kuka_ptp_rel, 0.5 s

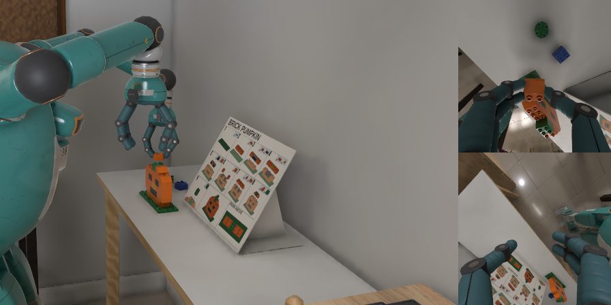R joints 85 96 -49 126 113 -98 -103, 338 -307 327, 1 1 -100, -92 39 -1, 56, tips 0 -37 146, 12 36 147, -12 36 147. L joints 81 84 -82 102 -74 69 9, 430 338 126, -8 -18 -98, 93 -36 0, 27, tips 0 22 145, 12 -22 147, -12 -22 147. Torso joints 470. Base. Camera 234 -1679 681, 20 94 -26, 98 -19 4

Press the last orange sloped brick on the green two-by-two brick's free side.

L: PTP_REL {A1 3.66, A2 0.18, A3 0.83, A4 15.74, A5 -8.40, A6 -4.86, A7 48.08}
L: GRIP(12.4)
